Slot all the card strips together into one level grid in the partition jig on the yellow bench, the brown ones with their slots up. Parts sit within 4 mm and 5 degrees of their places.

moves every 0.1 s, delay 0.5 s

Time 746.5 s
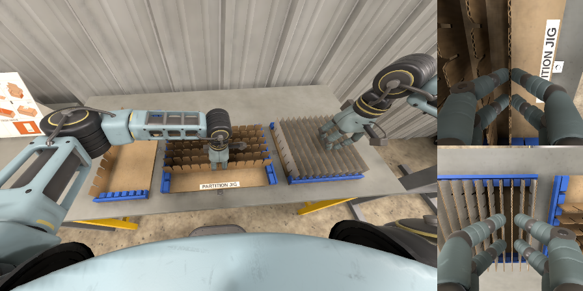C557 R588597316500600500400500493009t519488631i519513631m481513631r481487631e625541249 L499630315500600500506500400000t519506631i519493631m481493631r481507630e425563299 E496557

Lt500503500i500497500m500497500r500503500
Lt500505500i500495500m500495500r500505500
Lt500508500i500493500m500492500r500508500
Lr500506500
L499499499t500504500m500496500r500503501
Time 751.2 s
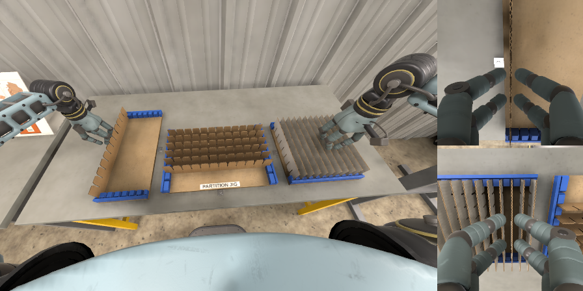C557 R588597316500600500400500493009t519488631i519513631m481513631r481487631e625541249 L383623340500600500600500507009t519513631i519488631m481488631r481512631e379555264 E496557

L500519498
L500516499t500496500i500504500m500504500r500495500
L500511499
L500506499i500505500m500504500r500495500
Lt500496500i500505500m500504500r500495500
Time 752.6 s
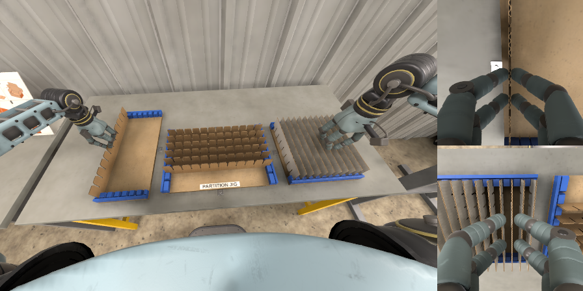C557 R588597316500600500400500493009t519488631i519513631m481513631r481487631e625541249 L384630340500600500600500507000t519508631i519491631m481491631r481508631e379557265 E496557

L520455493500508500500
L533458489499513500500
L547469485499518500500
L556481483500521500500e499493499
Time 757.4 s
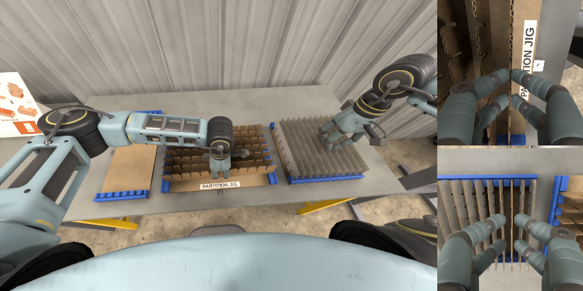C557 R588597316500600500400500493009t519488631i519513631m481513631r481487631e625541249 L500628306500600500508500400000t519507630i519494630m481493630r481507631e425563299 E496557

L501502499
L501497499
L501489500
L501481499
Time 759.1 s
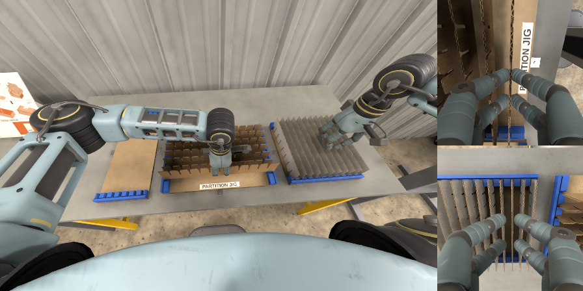C557 R588597316500600500400499493009t519488631i519513631m481513631r481487631e625541249 L500621306500600500508500400000t519507630i519494630m481493630r481507631e424559300 E496557

L499511499
L499513499
L499515499
L499514499
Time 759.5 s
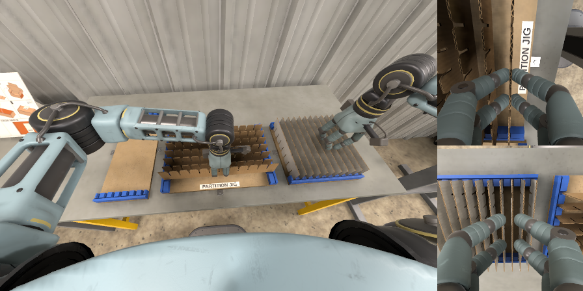C557 R588597316500600500400500493009t519488631i519513631m481513631r481487631e625541249 L500622306500600500508500400000t519507630i519494630m481493630r481507631e424560300 E496557

L499512499
L499507499
hold
hold
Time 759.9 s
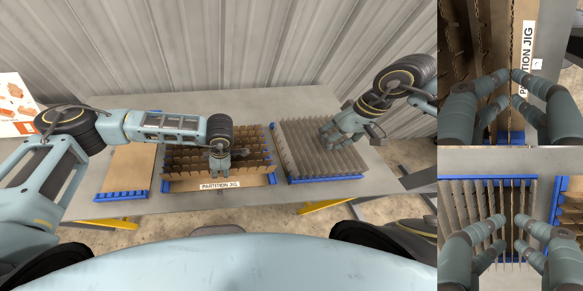C557 R588597316500600500400500493009t519488631i519513631m481513631r481487631e625541249 L500626306500600500508500400000t519507630i519494630m481493630r481507631e424561299 E496557

L499500499
hold
hold
hold
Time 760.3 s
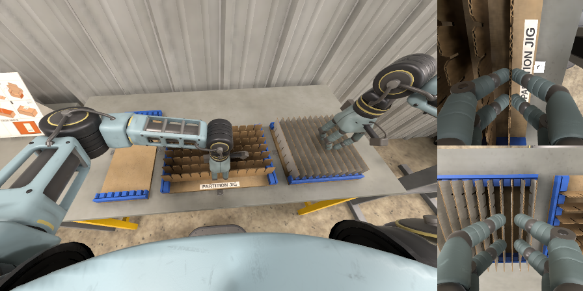C557 R588597316500600500400500493009t519488631i519513631m481513631r481487631e625541249 L500630306500600500508500400000t519507630i519494630m481493630r481507631e425563299 E496557

hold
L498500499
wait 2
L498499499t500492496i500514493m500513493r500486493
Lt500497499i500505498m500505498r500495498
Lt500501500i500499500m500499500r500501500
Lt500503500i500497500m500497500r500503500
Lt500505500i500495500m500495500r500505500
Lt500507500i500492500m500493500r500508500
Lt500505501i500494500r500506500
L499498499
R498502501 L499494499r500501500
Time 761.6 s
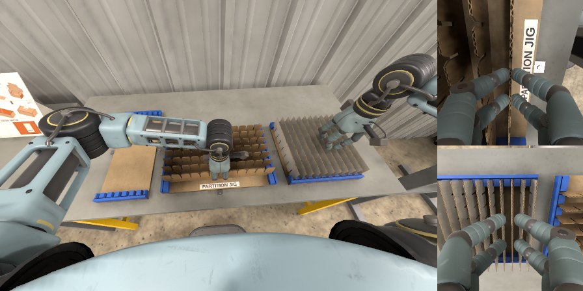C557 R588597316499600500400499493009t519488631i519513631m481513631r481487631e625541249 L499630306499600500508500400000t519509630i519492631m481492631r481508631e424563299 E496557

R496505503 L499488499
R492510508 L496479499
R489515511 L492470498t500506500i500493500m500494500r500506500
R486520515 L481464497t500510500i500490500m500490500r500510500
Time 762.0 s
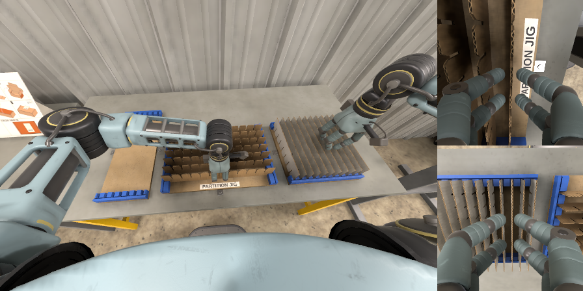C557 R588597316500600500400500493009t519488631i519513631m481513631r481487631e625541249 L499630306500600500508500400014t519515631i519485631m481486631r481515631e424563299 E496557

R484523517 L471460497
R482524518 L459459496
R482524519 L451460495
R482524519 L446465495
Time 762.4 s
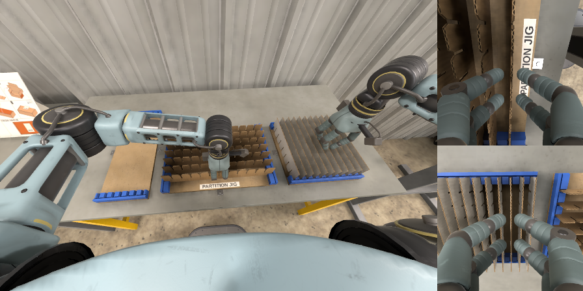C557 R587599318499600500400499493009t519488631i519513631m481513631r481487631e625546251 L499626306500600500508500400015t519516631i519485631m481484631r481516631e424562299 E496557

R483524519 L444472494
R483524518501499499500 L443482494
R484523518 L443490494
R485521516 L442496495
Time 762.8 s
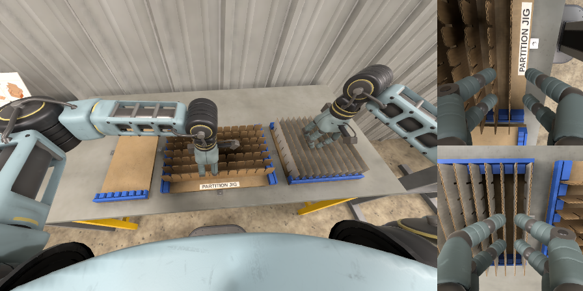C557 R582608325499600499400499493009t519488631i519513631m481513631r481487631e621564259 L489612305500600500508500400034t519525631i519475631m481475631r481525631e414555297 E496557

R487518514 L442499494
R491513510 L442501494
R494509507 L443501494
L443500494
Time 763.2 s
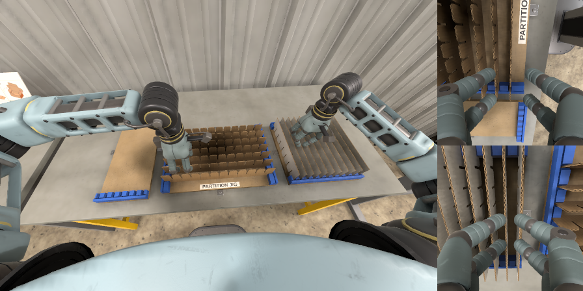C557 R576616332500600499400499493009t519488631i519513631m481513631r481487631e616574266 L470603303501600500508500400034t519525631i519475631m481475631r481525631e397550288 E496557

L444500494
R499500499 L443500494
L443500494
L444500495
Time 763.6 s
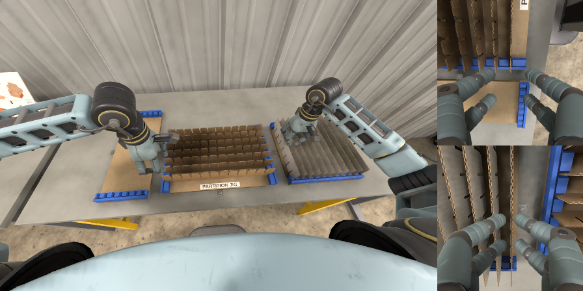C557 R573622337500600499400500493009t519488631i519513631m481513631r481487631e611579271 L450602302501600500508500400034t519525631i519475631m481475631r481525631e383550272 E496557

L446500495
L451500495
L458500496
L469500497
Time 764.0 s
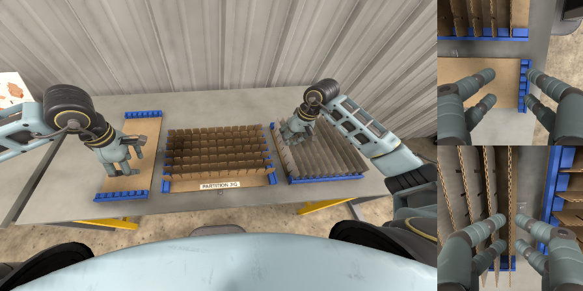C557 R572623338500600500400500493009t519488631i519513631m481513631r481487631e610580272 L431602301501600500508500400034t519525631i519475631m481475631r481525631e374550253 E496557

L479500498
L489500498
hold
L499499499
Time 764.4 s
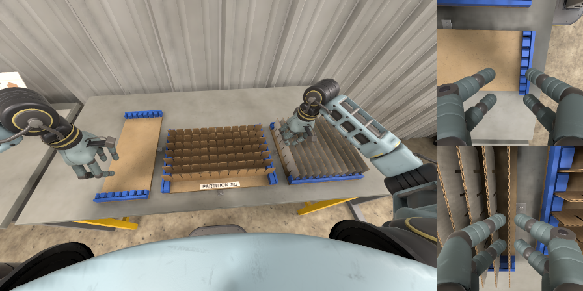C557 R572623338500600500400500493009t519488631i519513631m481513631r481487631e610580272 L413602300501600500508500400034t519525631i519475631m481475631r481525631e371549237 E496557

L500499499
hold
hold
hold
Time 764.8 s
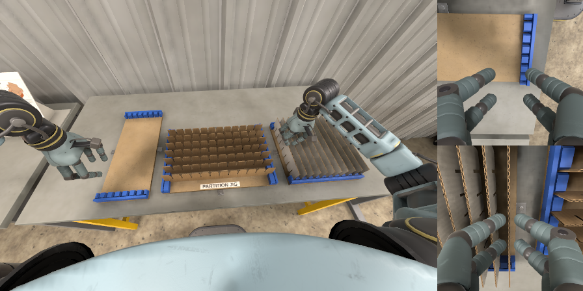C557 R572623338500600500400500493009t519488631i519513631m481513631r481487631e610580272 L406603299500600500508500400034t519525631i519475631m481475631r481525631e371548231 E496557

hold
L502499499
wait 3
L500500499
hold
R500503499
R500511499
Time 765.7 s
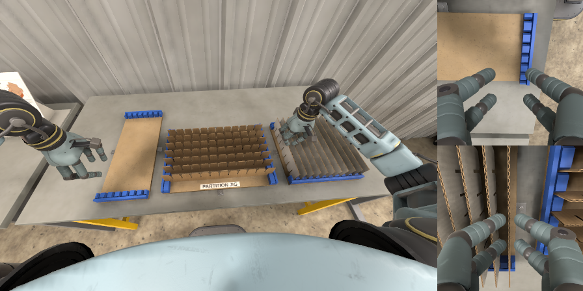C557 R572623338500600500400500493009t519488631i519513631m481513631r481487631e610580272 L406602299500600500508500400034t519525631i519475631m481475631r481525631e371548231 E496557

R500516499
R501517499
R501513499t500506500i500495500m500495500r500505500
R501509499
Rt500506500i500495500m500495500r500505500
Rt500504500i500495500m500495500r500505500
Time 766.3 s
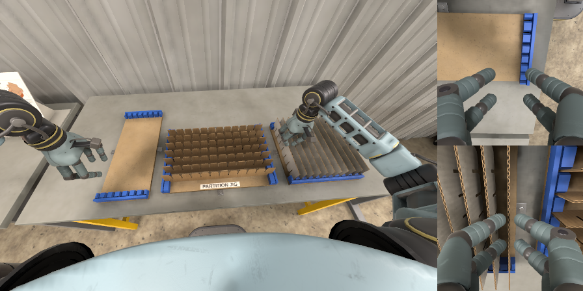C557 R572625338500600500400500493009t519488631i519513631m481513631r481487631e610580272 L406602299500600500508500400034t519525631i519475631m481475631r481525631e371548231 E496557

Rt500503499i500497499m500497499r500503499
Rt500507496i500490495m500490495r500509495
Rt500512493i500483490m500483490r500516491
Rt500513493i500481489m500481489r500518490
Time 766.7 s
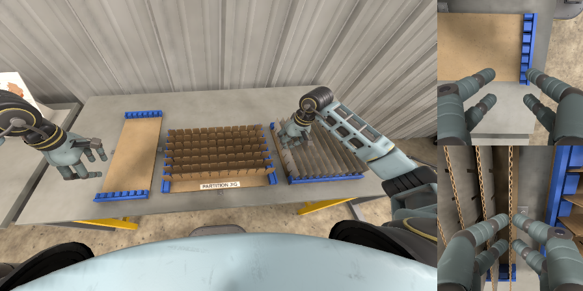C557 R572630338500600500400500493001t519492632i519509631m481509631r481491631e610582271 L406602299500600500508500400034t519525631i519475631m481475631r481525631e371548231 E496557

R500495499m500482490
R500488499i500482491
R499477499
R496465499
R486458498e498488514
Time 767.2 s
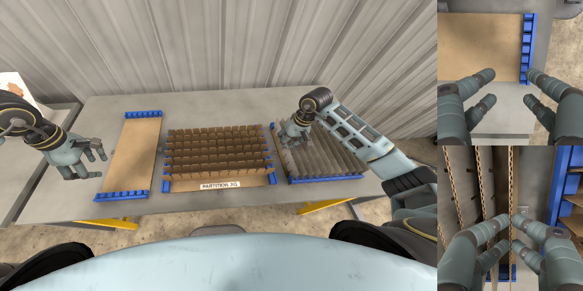C557 R572630338500600500400500493000t519494631i519508631m481507631r481493630e610582271 L406602299500600500508500400034t519525631i519475631m481475631r481525631e371548231 E496557

R472455497e495483522
R457463496e490481528
R445475495e484483532
R437486494e478485534
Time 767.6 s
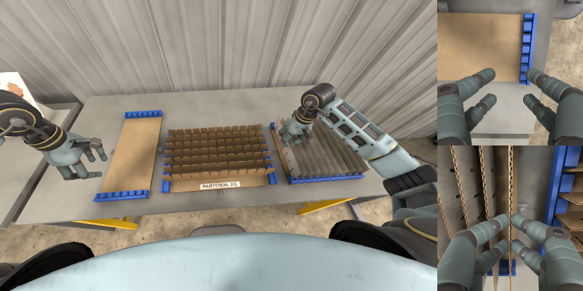C557 R572625338500600500400500493000t519494631i519508631m481507630r481493630e610581272 L406602299500600500508500400034t519525631i519475631m481475631r481525631e371548231 E496557

R433494493e471491535
R431498493e466494534
R431500493e461496533
R431500493e455498531
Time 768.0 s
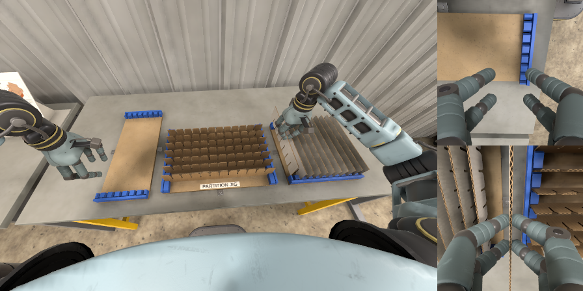C557 R561611337500600500400500493000t519494631i519508631m481507630r481493630e609576278 L406602299500600500508500400034t519525631i519475631m481475631r481525631e371548231 E496557

R431500493
R431500493
R432500494
R432500493
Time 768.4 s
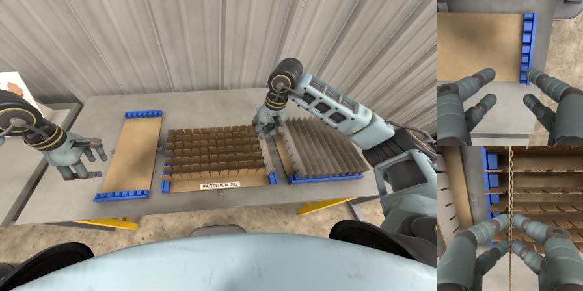C557 R538609335501600500400501493000t519494631i519508631m481507630r481493630e600572290 L406602299500600500508500400034t519525631i519475631m481475631r481525631e371548231 E496557

R432499494
R432499493
R432499493
R432500493
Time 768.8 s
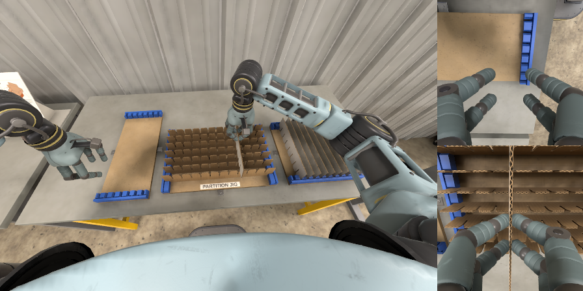C557 R514609334501600499400501493000t519494631i519508631m481507630r481493630e584572300 L406603299500600500508500400034t519525631i519475631m481475631r481525631e371548231 E496557

R432500493
R434500494
R439500494
R449501495
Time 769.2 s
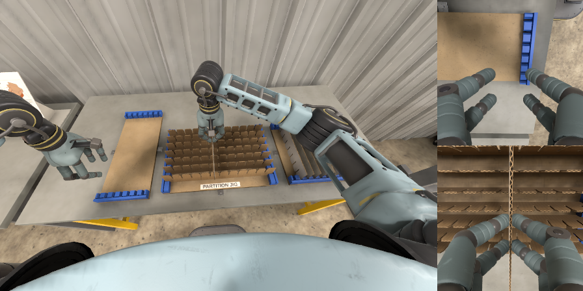C557 R491609332501600499400501493000t519494631i519508631m481507630r481493630e563571306 L406603299500600500508500400034t519525631i519475631m481475631r481525631e371548231 E496557

R463502496
R477503497
hold
hold
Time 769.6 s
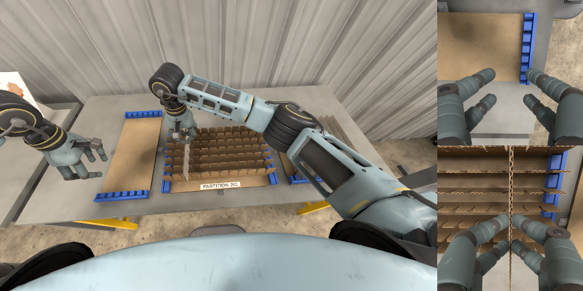C557 R467609330501600499400501493000t519494631i519508631m481507630r481493630e541567305 L406603299500600500508500400034t519525631i519475631m481475631r481525631e372548231 E496557

hold
hold
hold
hold
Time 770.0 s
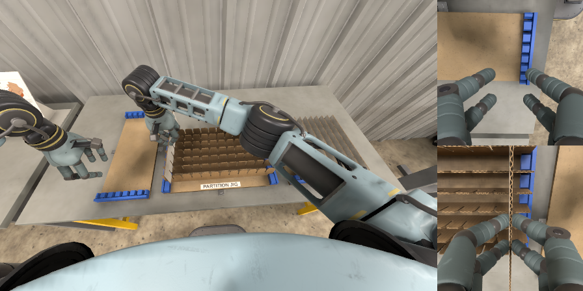C557 R455610329501600499400501493000t519494631i519508631m481507630r481493630e525562300 L406603299500600500508500400034t519525631i519475631m481475631r481525631e372548231 E496557

hold
R502499499
hold
R502499499
R502499499
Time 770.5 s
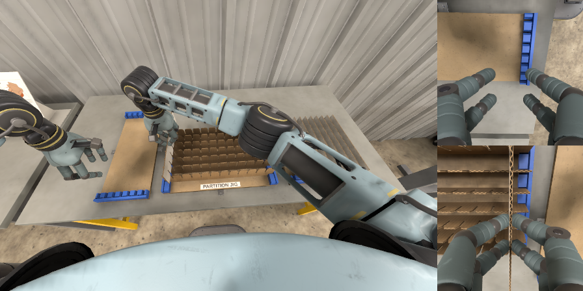C557 R454610329500600500400500493000t519494631i519508631m481507630r481493630e524562299 L406603299500600500508500400034t519525631i519475631m481475631r481525631e372548231 E496557

hold
Ri500481490
R501501499
R501507498
R501516498500499500500
R502525498
R502531499
R502532499
R501530498
